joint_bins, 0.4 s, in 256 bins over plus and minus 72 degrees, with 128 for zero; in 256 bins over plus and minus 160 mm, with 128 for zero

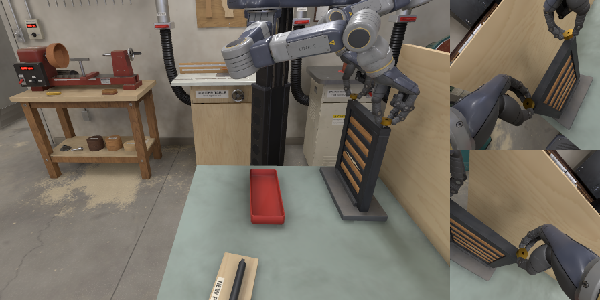R joints 43 80 -73 72 97 -73 -37, 579 -176 319, 0 0 -100, 48 88 0, 18, tips 15 28 124, 24 61 125, 6 63 126, -10 42 56, -22 41 51. L joints -9 108 -103 98 78 -100 131, 394 -55 318, 0 0 -100, -89 -46 0, 19, tips 15 -27 124, 24 -61 125, 7 -60 125, -10 -41 57, -22 -42 51. Torso joints 691. Base. Camera 944 -838 578, -78 42 -47, 48 87 -3

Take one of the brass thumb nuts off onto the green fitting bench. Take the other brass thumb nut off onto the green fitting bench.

110 132 133 94 144 97 67 10 128 128 128 128 128 128 128 128 128 128 128 128 128 128 128 114 129 118 102 155 115 165 10 128 128 128 128 128 128 128 128 128 128 128 128 128 128 128 128 128 128 128
